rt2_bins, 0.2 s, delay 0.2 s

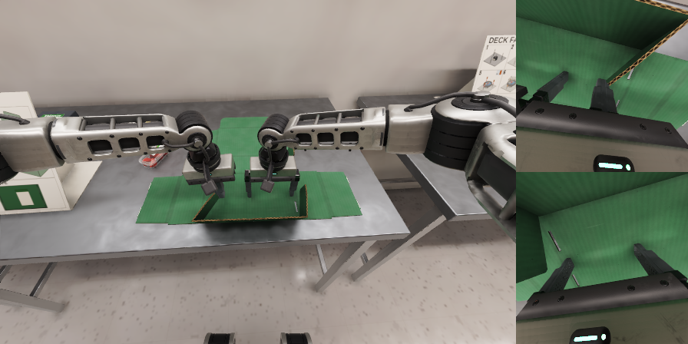R 457 -37 15, 0 0 -100, -3 100 0, 110. L 436 101 40, 3 -10 -99, -4 99 -11, 0. Base. Head 0 48. Camera 116 -1 479, 67 0 -74, 0 -100 0

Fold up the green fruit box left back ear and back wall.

0 128 128 128 128 128 128 0 145 157 129 135 128 128 254 128 128 128 128 128
